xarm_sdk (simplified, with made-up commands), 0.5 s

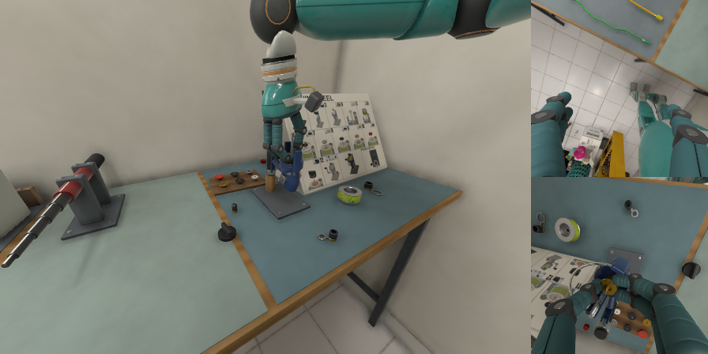R 395 -364 145, -1 -20 -98, 5 98 -20, 14, tips 0 -31 149, 12 -1 139, -12 0 139. L 290 342 337, 1 0 -100, 10 -100 0, 126, tips 0 75 145, 12 -74 147, -12 -74 147. Base. Head -46 26. Camera 172 -66 271, 63 -65 -43, -72 -70 0
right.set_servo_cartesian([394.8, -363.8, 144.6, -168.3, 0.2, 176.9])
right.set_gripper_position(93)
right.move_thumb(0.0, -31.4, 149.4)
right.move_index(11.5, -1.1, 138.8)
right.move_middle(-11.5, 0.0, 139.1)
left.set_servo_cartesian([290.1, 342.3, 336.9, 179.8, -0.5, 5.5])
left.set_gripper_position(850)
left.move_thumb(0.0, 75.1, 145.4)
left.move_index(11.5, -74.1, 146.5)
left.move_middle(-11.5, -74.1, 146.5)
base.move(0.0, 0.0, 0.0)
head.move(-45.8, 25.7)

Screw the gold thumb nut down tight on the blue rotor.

right.set_servo_cartesian([403.0, -363.8, 143.4, -169.1, 0.0, 147.7])
right.set_gripper_position(0)
right.move_thumb(0.0, -8.2, 144.5)
right.move_index(11.5, -17.2, 126.5)
right.move_middle(-11.5, -18.1, 125.6)
left.set_servo_cartesian([290.2, 342.6, 337.1, 179.8, -0.5, 5.5])
base.move(0.0, -0.1, 0.0)
